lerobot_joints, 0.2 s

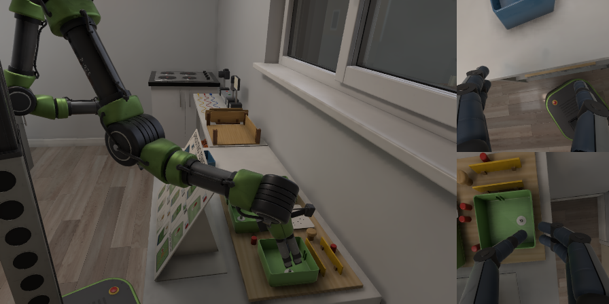R joints 62 24 66 44 -100 49, 428 -661 1000, 33 -15 -93, -42 -91 0, 17, tips 0 -18 145, 12 16 147, -12 16 147. L joints 2 -26 110 40 -87 32, 360 131 947, 51 -19 -84, -60 -77 -19, 126, tips 0 75 145, 12 -74 147, -12 -74 147. Torso joints 834. Base. Camera -21 -1022 1513, 53 74 -41, 83 -56 5
{"right_j1.pos": 62.5, "right_j2.pos": 23.9, "right_j3.pos": 65.8, "right_j4.pos": 43.5, "right_j5.pos": -99.7, "right_j6.pos": 48.7, "right_grip.pos": 13, "right_thumb_x.pos": 0.0, "right_thumb_y.pos": -17.6, "right_thumb_z.pos": 145.3, "right_index_x.pos": 11.5, "right_index_y.pos": 16.3, "right_index_z.pos": 146.7, "right_middle_x.pos": -11.5, "right_middle_y.pos": 16.3, "right_middle_z.pos": 146.7, "left_j1.pos": 2.2, "left_j2.pos": -25.6, "left_j3.pos": 109.7, "left_j4.pos": 40.0, "left_j5.pos": -86.8, "left_j6.pos": 32.5, "left_grip.pos": 100, "left_thumb_x.pos": 0.0, "left_thumb_y.pos": 75.2, "left_thumb_z.pos": 145.4, "left_index_x.pos": 11.5, "left_index_y.pos": -74.1, "left_index_z.pos": 146.5, "left_middle_x.pos": -11.5, "left_middle_y.pos": -74.1, "left_middle_z.pos": 146.5, "t1.pos": 834.2, "forward.pos": 0.0, "left.pos": 0.0, "turn_left.pos": 0.0}

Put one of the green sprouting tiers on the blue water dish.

{"right_j1.pos": 62.2, "right_j2.pos": 25.1, "right_j3.pos": 61.8, "right_j4.pos": 43.3, "right_j5.pos": -97.4, "right_j6.pos": 46.9, "right_grip.pos": 13, "right_thumb_x.pos": 0.0, "right_thumb_y.pos": -17.8, "right_thumb_z.pos": 145.3, "right_index_x.pos": 11.5, "right_index_y.pos": 16.2, "right_index_z.pos": 147.0, "right_middle_x.pos": -11.5, "right_middle_y.pos": 16.2, "right_middle_z.pos": 147.0, "left_j1.pos": 2.0, "left_j2.pos": -25.5, "left_j3.pos": 109.6, "left_j4.pos": 39.9, "left_j5.pos": -86.8, "left_j6.pos": 32.6, "left_grip.pos": 100, "left_thumb_x.pos": 0.0, "left_thumb_y.pos": 75.2, "left_thumb_z.pos": 145.4, "left_index_x.pos": 11.5, "left_index_y.pos": -74.1, "left_index_z.pos": 146.5, "left_middle_x.pos": -11.5, "left_middle_y.pos": -74.1, "left_middle_z.pos": 146.5, "t1.pos": 834.1, "forward.pos": -0.1, "left.pos": 0.1, "turn_left.pos": 0.0}
